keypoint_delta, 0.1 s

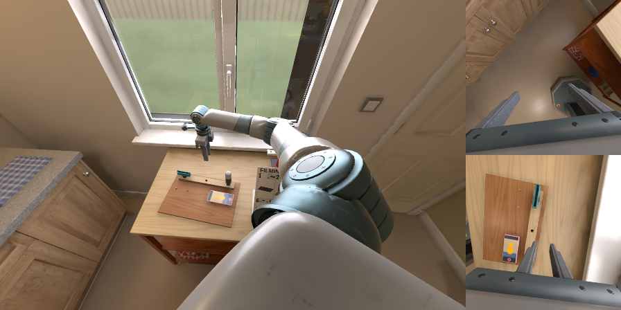R -139 681 632, 0 100 0, 17 0 99, 33. L -526 615 -82, 0 100 0, 63 0 78, 128. Base. Head -51 47. Camera 1673, 0 73 68, 100 0 0

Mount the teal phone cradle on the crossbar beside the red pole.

R419531486499501503501500502 L500500500500500500500500500 B500500500 E500500
